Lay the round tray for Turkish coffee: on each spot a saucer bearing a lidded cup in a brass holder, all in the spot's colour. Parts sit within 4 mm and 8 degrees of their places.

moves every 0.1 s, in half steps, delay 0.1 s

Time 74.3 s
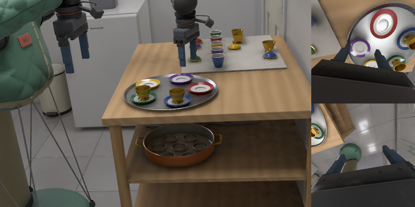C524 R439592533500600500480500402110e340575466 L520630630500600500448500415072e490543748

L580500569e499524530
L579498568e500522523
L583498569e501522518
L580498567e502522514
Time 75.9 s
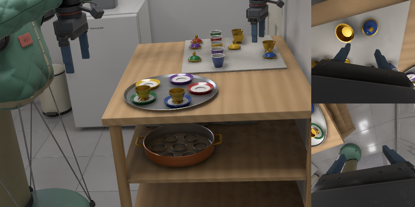C524 R439593533500600500480500402110e339575466 L595631688499600500448499414072e490558761

L552510544
L532514531
L514508514
L503500505
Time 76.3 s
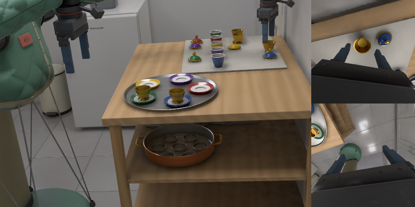C524 R439593533500600500480500402110e339575466 L605634697499600500448500414072e493564756

hold
hold
L497498503
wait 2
L496498502
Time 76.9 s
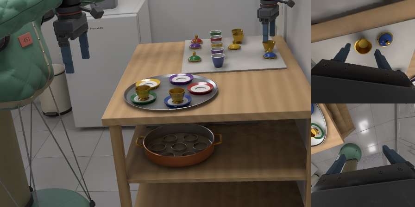C524 R439593533500600500480500402110e339575466 L606634697500600500448500414072e493565756

Le509508476
hold
hold
hold
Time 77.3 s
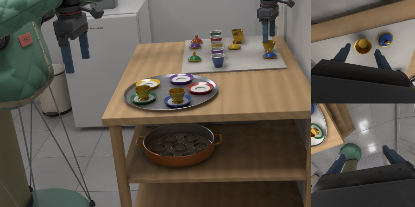C524 R439593533500600500480500402110e339575466 L606634697500600500448500414072e493564756

L499514502
L499528502
L497530503
L497520503
